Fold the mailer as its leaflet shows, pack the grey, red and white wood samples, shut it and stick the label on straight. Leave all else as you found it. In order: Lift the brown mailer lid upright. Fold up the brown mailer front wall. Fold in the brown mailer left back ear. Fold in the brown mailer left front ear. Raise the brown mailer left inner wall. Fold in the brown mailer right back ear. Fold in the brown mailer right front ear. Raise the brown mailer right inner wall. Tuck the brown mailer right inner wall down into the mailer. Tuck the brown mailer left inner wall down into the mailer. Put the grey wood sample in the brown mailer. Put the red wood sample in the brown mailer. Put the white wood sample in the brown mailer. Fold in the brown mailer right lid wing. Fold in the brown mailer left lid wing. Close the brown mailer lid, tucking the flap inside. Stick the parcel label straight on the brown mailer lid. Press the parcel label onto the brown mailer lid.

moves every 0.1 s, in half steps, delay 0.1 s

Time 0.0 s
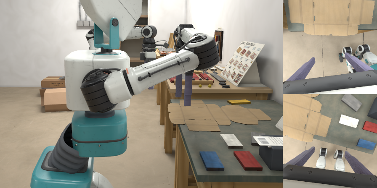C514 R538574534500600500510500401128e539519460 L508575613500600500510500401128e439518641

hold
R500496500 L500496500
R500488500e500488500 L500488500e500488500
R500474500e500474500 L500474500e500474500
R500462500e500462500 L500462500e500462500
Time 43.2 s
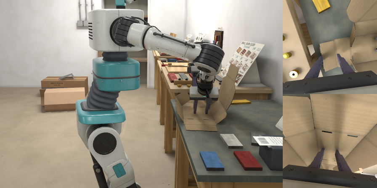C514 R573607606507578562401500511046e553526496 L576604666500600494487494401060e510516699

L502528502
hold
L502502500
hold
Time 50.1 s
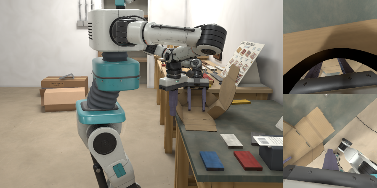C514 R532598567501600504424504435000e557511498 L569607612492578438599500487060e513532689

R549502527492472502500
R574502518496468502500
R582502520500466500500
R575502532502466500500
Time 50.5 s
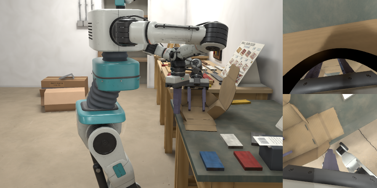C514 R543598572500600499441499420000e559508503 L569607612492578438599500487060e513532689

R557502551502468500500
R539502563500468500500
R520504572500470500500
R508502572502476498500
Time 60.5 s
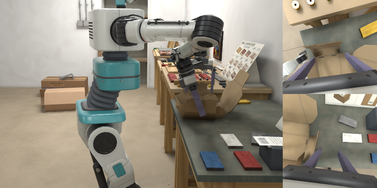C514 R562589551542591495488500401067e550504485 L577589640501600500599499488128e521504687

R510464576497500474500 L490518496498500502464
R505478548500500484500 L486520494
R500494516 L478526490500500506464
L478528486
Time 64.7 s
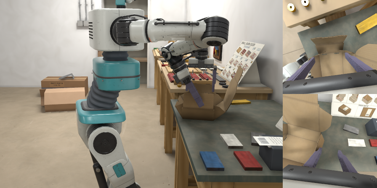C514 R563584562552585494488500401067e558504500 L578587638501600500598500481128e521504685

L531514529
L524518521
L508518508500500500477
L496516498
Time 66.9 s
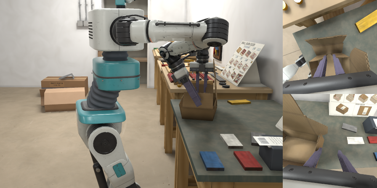C514 R561584563552585489480500402067e560506507 L580593637501600499597499477020e522507684

R490502506500512500500 L492522496
hold
R498502502500502502500
hold
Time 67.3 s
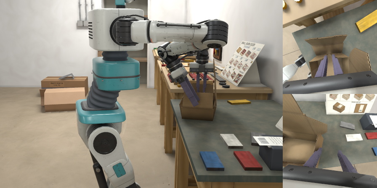C514 R559584564551585486474500403067e561507510 L580593637501600499597498478019e522508684

hold
L494522496502502504492
L494524494502502504481
L494526494
L494528494
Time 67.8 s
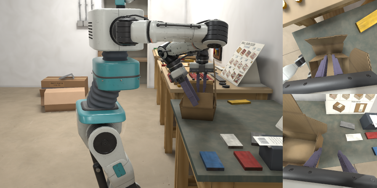C514 R559584564551585486474500403067e561507510 L579595637501600498597499478000e522508684

L496522496
hold
hold
hold
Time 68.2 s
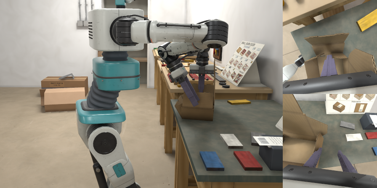C514 R559584564551585486474500403067e561507510 L579595637501600498597499478000e523509683

L506502500
L516488500
L526480499
L530480499
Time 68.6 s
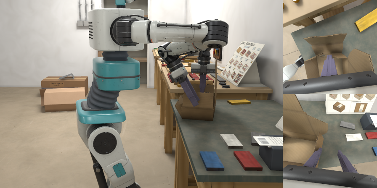C514 R559584564551585486474500403067e561507510 L583593637500600499597500477000e524508681

L534482501
L538486501
L538488501
R500500500 L532490501500500500540
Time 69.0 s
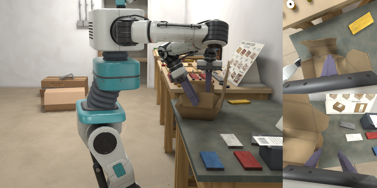C514 R559584564551585486474500403067e561507510 L590589637499600500597501477000e527508674

L512490506500498500540
L492488510500498500540
L474488515500498498540
L462494515500498498540
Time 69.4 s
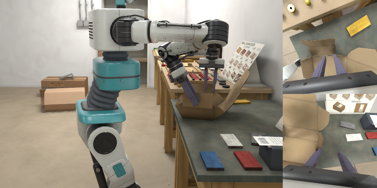C514 R559584564551585486474500403067e561507510 L589586639500600500598500478060e526506677

L458502515500500500540e481486538
L460504513500500502540
L476502507500500502538
L492502502
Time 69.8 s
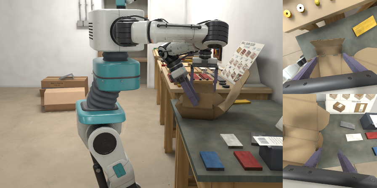C514 R559584564551585486474500403067e561507510 L582587641500600500598500478128e522504684

hold
hold
hold
hold
L506508504500506498500
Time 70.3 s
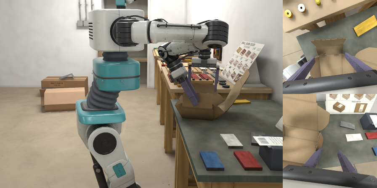C514 R559584564551585486474500403067e561507510 L582587641499600500597501477128e522504684

L512514508502510498500
L510518508
L504518502500502500484
L494520498
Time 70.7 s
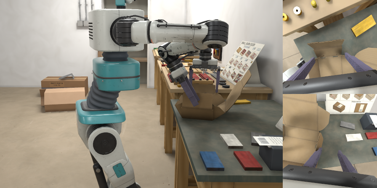C514 R559584564551585486474500403067e561507510 L585589643501600500597499474128e523505683

L486520496500502504466
L480520494
L482520490500502506480
L482522486
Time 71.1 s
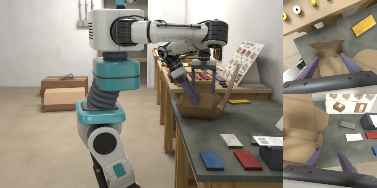C514 R559584564551585486474500403067e561507510 L583590642502600501596499474076e522506684

L486522484500504504485
L488524482
L490522484
L490522490498502504500
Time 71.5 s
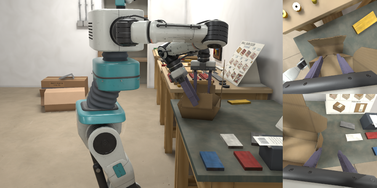C514 R559584564551585486474500403067e561507510 L581591639501600501596499472059e523506683

hold
L494524498
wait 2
L494526496
L494528496500500502495
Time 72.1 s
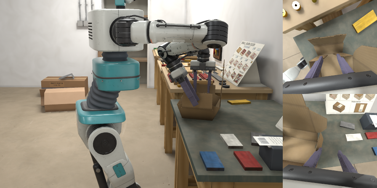C514 R559584564551585486474500403067e561507510 L581590639501600500596499472059e523506684

hold
L494530496498502504490
L494532496
L494534496500502504484
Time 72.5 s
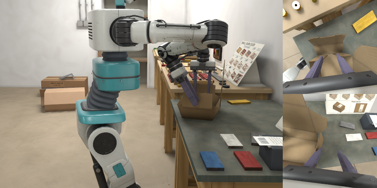C514 R559584564551585486474500403067e561507510 L581591639502600500596498472046e522506684

L494528496
L494528496500500504496
L492528494
L494528496498500504496
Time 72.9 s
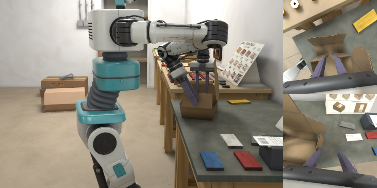C514 R559584564551585486474500403067e561507510 L581592639502600501596499472034e523506683

L494530496
L494528496500502502497
hold
L494526496500500504496
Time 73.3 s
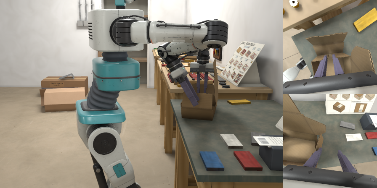C514 R559584564551585486474500403067e561507510 L581593638502600501596498471022e523507683

L494528498
hold
hold
L494524498
R504502508500500498500 L494526498
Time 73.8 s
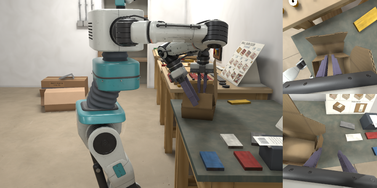C514 R559584564551585486474500403067e561507510 L581594638501600501596499472015e523507683

R513498544502500488500e513492560 L492526498498500502497
R524496579506500480500e514480602
R528504585514492482500 L492526500500502504500
R528514569522484488500
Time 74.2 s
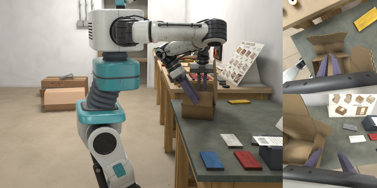C514 R563584577561579491477507403067e563505525 L581594638502600500596498472015e523507683

R521522544524480493500
R513522532522482496478 L494522500500500504504
R499532526514488496500
R489542522504496500500
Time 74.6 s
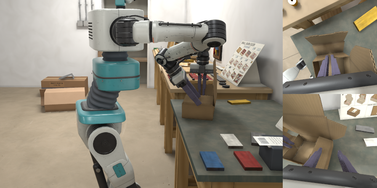C514 R566587584565576509488522403067e563509522 L581594638501600500596499471010e523508683

R492546520492504504500
R502544516484510506500
R508546512478516506500
R508548504474520509491
